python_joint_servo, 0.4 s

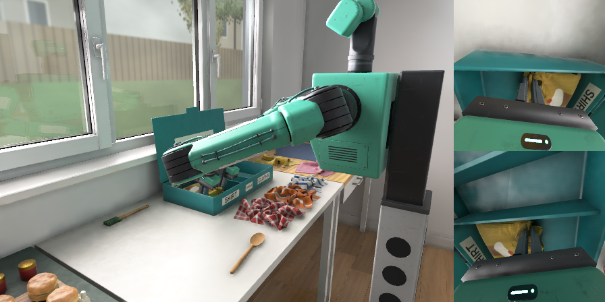R joints 81 19 -109 92 64 -63 -7, 610 -18 42, 27 6 -96, -96 0 -27, 6. L joints 66 34 -89 99 54 -72 -20, 607 119 42, 28 -6 -96, 96 0 28, 8. Torso joints 689. Base. Camera -171 1051 543, 56 -80 -24, -82 -57 0
right.servo_j([1.412, 0.324, -1.899, 1.600, 1.109, -1.093, -0.128])
right.gripper.move(0.006)
left.servo_j([1.148, 0.595, -1.553, 1.730, 0.936, -1.255, -0.355])
left.gripper.move(0.008)
torso.move(0.689)
base.move(0.000, 0.000, 0.000)

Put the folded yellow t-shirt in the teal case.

right.servo_j([1.402, 0.318, -1.898, 1.581, 1.127, -1.091, -0.146])
right.gripper.move(0.007)
left.servo_j([1.142, 0.587, -1.552, 1.709, 0.960, -1.253, -0.373])
left.gripper.move(0.006)
base.move(0.000, 0.000, -0.001)
